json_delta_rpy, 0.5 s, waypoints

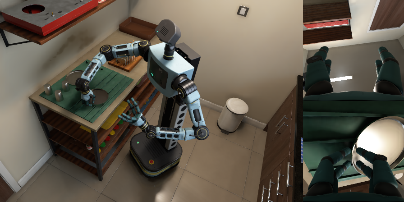R 510 -257 879, -17 -9 -98, -86 -47 19, 11, tips 19 -13 131, 19 13 131, -19 14 131, -19 -14 131. L 421 129 1147, 46 -60 66, 78 62 2, 112, tips 19 66 131, 19 -66 131, -19 -66 131, -19 66 131. Base. Camera 861 893 2128, -44 -54 -72, -83 55 10

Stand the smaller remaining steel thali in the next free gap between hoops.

{"right": {"position": {"x": 0.1, "y": 0.4, "z": -7.1}, "rotation": {"roll": 0.1, "pitch": -0.3, "yaw": 0.5}, "grip": 0.03, "thumb": {"thumb_x": 0.0, "thumb_y": 5.0, "thumb_z": 0.0}, "index": {"index_x": 0.0, "index_y": -4.9, "index_z": -0.1}, "middle": {"middle_x": 0.0, "middle_y": -4.0, "middle_z": 0.0}, "ring": {"ring_x": 0.0, "ring_y": 5.0, "ring_z": 0.0}}, "left": {"position": {"x": -0.3, "y": 0.1, "z": 0.1}, "thumb": {"thumb_x": 0.0, "thumb_y": 0.1, "thumb_z": 0.0}, "index": {"index_x": 0.0, "index_y": -0.1, "index_z": 0.0}, "middle": {"middle_x": 0.0, "middle_y": -0.1, "middle_z": 0.0}, "ring": {"ring_x": 0.0, "ring_y": 0.1, "ring_z": 0.0}}, "base": {"forward": -0.1, "left": 0.0, "turn_left": 0.0}}
